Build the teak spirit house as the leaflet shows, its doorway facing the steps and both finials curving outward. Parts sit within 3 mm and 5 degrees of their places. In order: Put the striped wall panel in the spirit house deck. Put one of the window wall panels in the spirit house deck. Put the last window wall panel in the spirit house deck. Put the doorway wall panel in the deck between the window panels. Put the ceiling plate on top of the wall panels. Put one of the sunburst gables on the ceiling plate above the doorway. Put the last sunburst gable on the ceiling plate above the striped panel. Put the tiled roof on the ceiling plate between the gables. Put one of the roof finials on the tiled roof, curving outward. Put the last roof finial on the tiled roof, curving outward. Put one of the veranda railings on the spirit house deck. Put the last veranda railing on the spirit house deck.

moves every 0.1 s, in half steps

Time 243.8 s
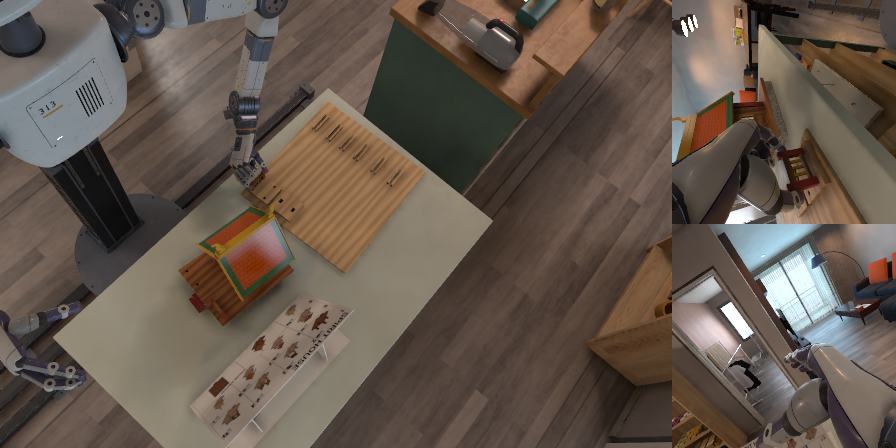C567 R425740293594530519524487404096t515488623i521606624m504606625r487607622l472604602e305775315 L489880440558569457560500580036t515490624i515422626m506456572r490460564l479461557e490771512

Lt501480498i502518497m500500497r500500497l501500497
Lm500500497l500500498
Li501518497m500500497r500500497l500500498
L500498500m500500497r500500497l500500498
L500484500
L495468497500498500500m500500497r500499497l500499498
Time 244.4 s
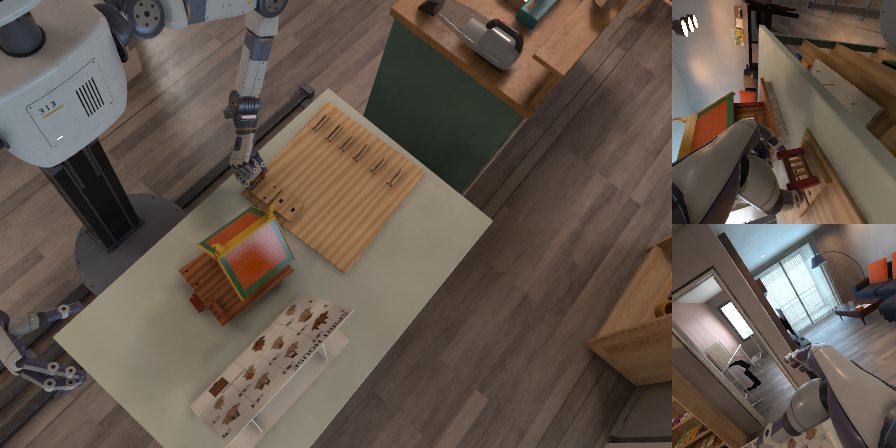C567 R425740293594530519524487404096t515488623i521606624m504606625r487607622l472604602e305775315 L489879440558569457560500580035t515489625i515422625m506456567r491460559l479461553e490770513

L471464480500488500500
L440468462498476501500
L417476449498468501500m500499498r499499499l500499499e495544483
L407484443500464500500e497568463
L405490440502462499500e488590449
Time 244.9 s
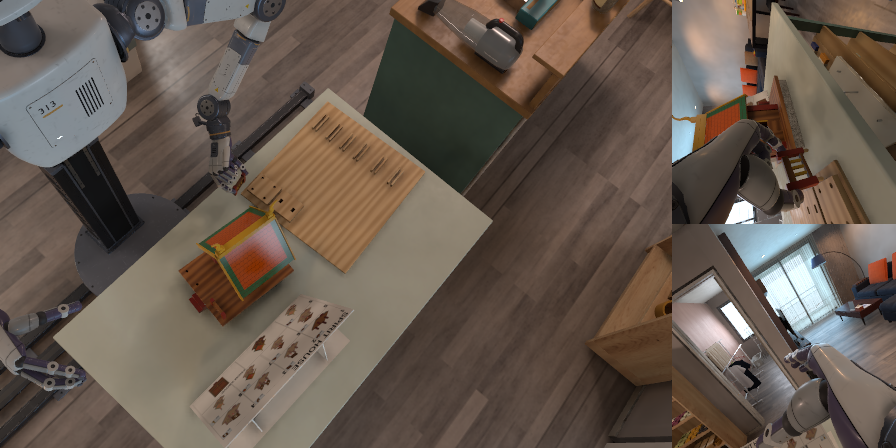C567 R425740293594530519524486404096t515488623i521606624m504606625r487607622l472604602e305775315 L474872430566569469542501591036t515489625i515422625m506455563r490458556l478459551e488777511

L404490440502460499500r500498499l500499500e474606439
L411490438502462499500e464610432
L420490433500462500500e451610423
L432488425500460500500e440606416
L443488419500460500500e432598410
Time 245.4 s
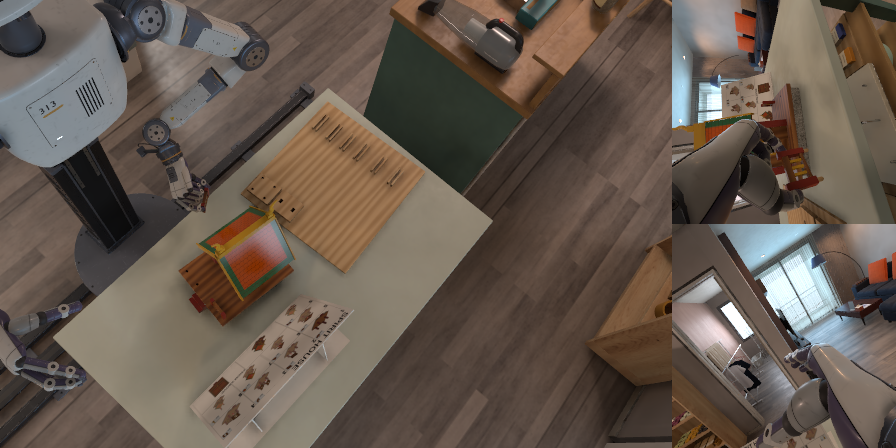C567 R425740293594530519524486404096t515488623i521606624m504606625r487607622l472604602e305775315 L452869414572569494507500600036t515489625i515422625m506455563r490457556l478458551e478804492

L455488411502462499500e428586403
L466488406502462499500e424572398
L477488400500460500500e426558393
L488488395498462501500
L499488389500462500500
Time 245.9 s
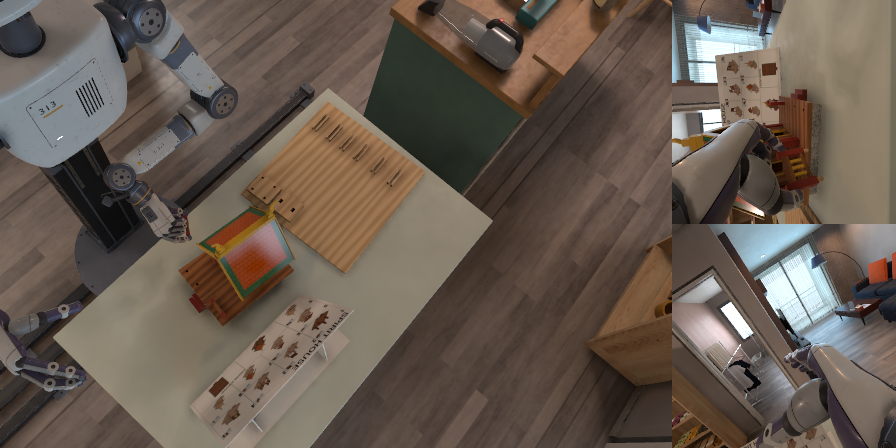C567 R425740293594530519524487404096t515488623i521606624m504606625r487607622l472604602e305775315 L444866390569569520472500596036t515489625i515422625m506455563r490457556l478458551e459822466

L504488386500462500500
L507490389500462500500
L511494394498464501500e446488381
L519506421498466501500e468478399
L526520450500470500500e487476426
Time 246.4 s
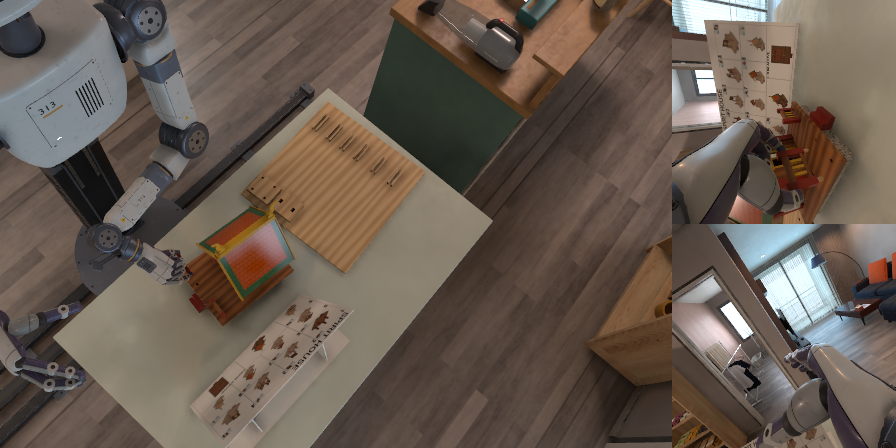C567 R425740293594530519524487404096t515488623i521606624m504606625r487607622l472604602e305775315 L446865364558569542441500581036t515489625i515422625m506455563r490457556l478458551e443822436

L522530478500480500500e503482455
L515530495e512488477
L508520504498498501500e511494494
Le504498501
L498502501
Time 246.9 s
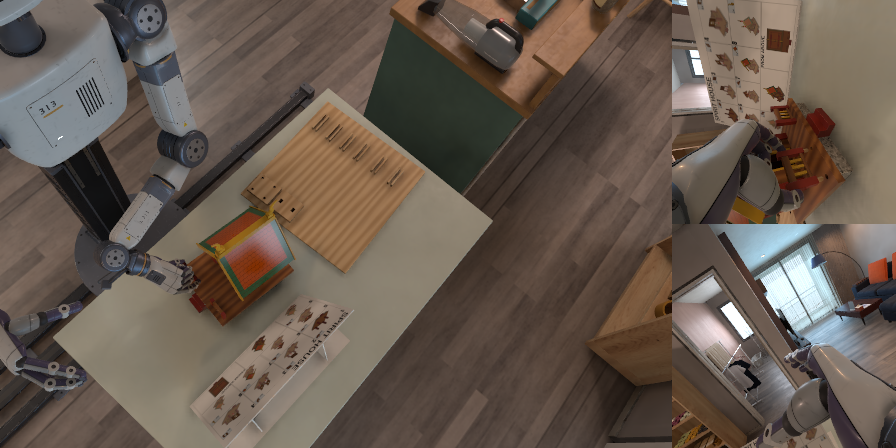C567 R425740293594530519524487404096t515488623i521606624m504606625r487607622l472604602e305775315 L449870361554569548434500575036t515489625i515422625m506455563r490457556l478458551e444819429

hold
hold
L500504500
L500510500
L500512500
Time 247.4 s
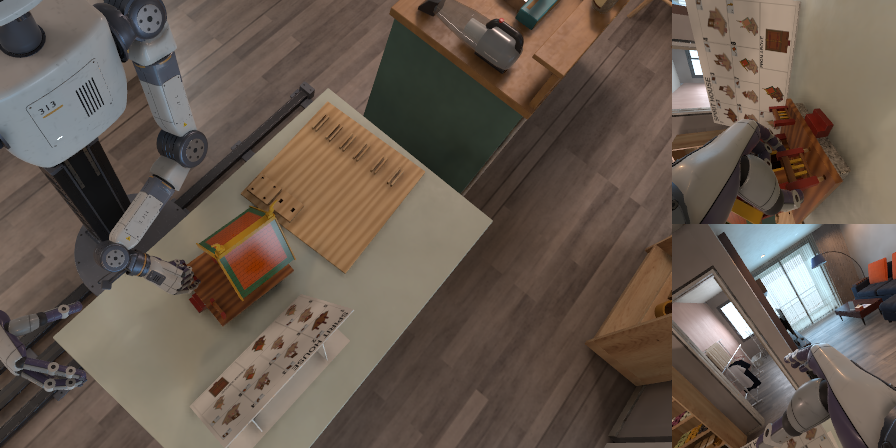C567 R425740293594530519524487404096t515488623i521606624m504606625r487607622l472604602e305775315 L449872361554570548434500575036t515489625i515422625m506455563r490457556l478458551e444819429

L499512498
L499512498
L500512500
L500508500
L500504500
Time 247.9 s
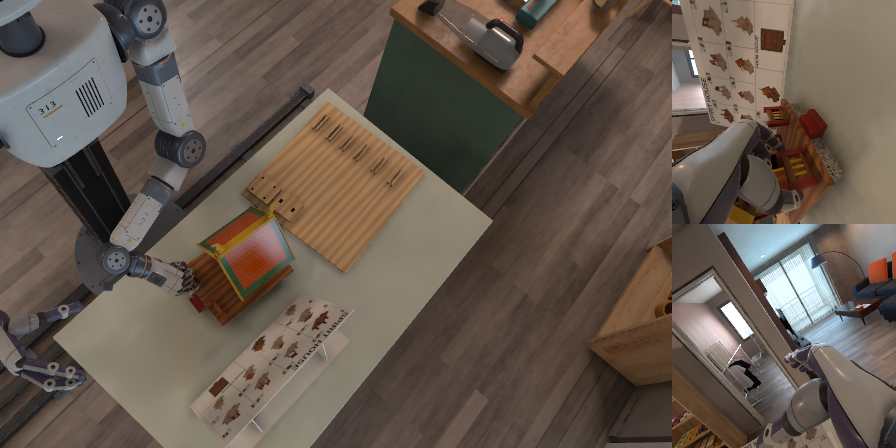C567 R425740293594530519524487404096t515488623i521606624m504606625r487607622l472604602e305775315 L449874361554569548434500575036t515489625i515422625m506455563r490457556l478458551e443819429

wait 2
Lt500489499i501510499
Lt500499500i500501500
Lt500502500i500498500
Lt500504500i500496500
Lt500509500i500489500m500501502r500501502l500501501
Lt500509500i500488500m500501506r500502504l501502503
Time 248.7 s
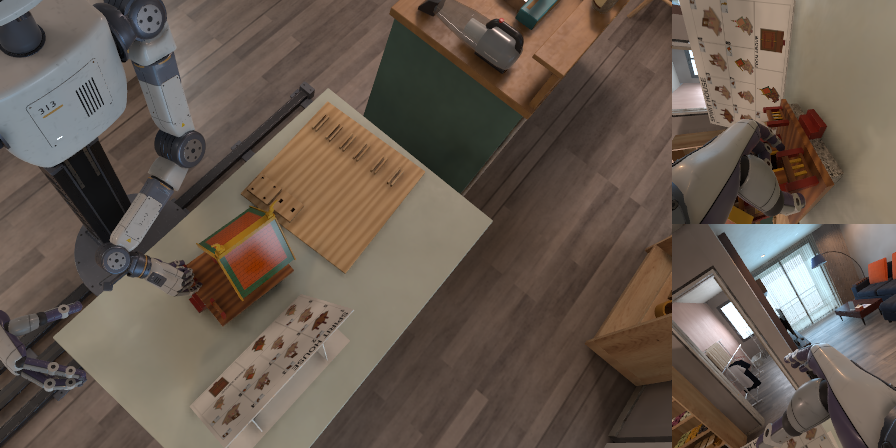C567 R425740293594530519524487404096t515488623i521606624m504606625r487607622l472604602e305775315 L449875361554570548434500575047t515496625i514413625m506456564r490457557l478459552e443819429

Lt500504500i500492500m500502507r500504505l501502506
Lm500501507r500502506l500500504
Lm500500505r500500504l500501502
Lm500499504r500499503l500500502
L497494497r500500502
